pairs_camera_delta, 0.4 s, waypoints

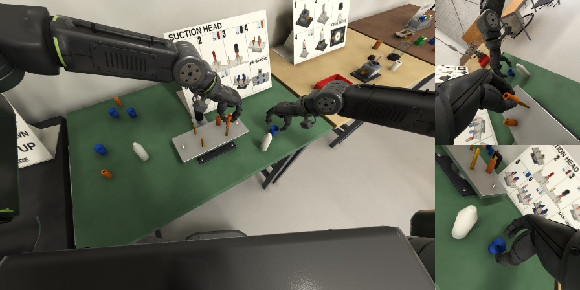R 215 -74 595, 0 54 84, -72 -58 37, 41, tips 13 12 104, 20 66 106, 5 67 105, -8 34 55, -18 33 50. L 33 -80 486, 0 54 84, -96 23 -15, 8, tips 13 -29 105, 21 -49 106, 5 -51 105, -9 -35 50, -18 -34 45. Base. Camera 509, 0 -54 -84

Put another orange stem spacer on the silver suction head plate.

R: position x=+0 y=+0 z=+0 grip=+1 thumb thumb_x=+0 thumb_y=+0 thumb_z=+0 index index_x=+0 index_y=+0 index_z=+0 middle middle_x=+0 middle_y=+0 middle_z=+0 ring ring_x=+0 ring_y=+0 ring_z=+0 little little_x=+0 little_y=+0 little_z=-1 | L: position x=-4 y=+4 z=+1 rotation rx=+2.9 ry=+2.9 rz=-1.9 grip=-8 thumb thumb_x=+1 thumb_y=-7 thumb_z=-2 index index_x=-1 index_y=+5 index_z=-2 middle middle_x=+0 middle_y=+3 middle_z=-1 ring ring_x=+0 ring_y=+0 ring_z=+0 little little_x=+0 little_y=+0 little_z=+0 | base forward=+0 left=+0 turn_left=+0.0
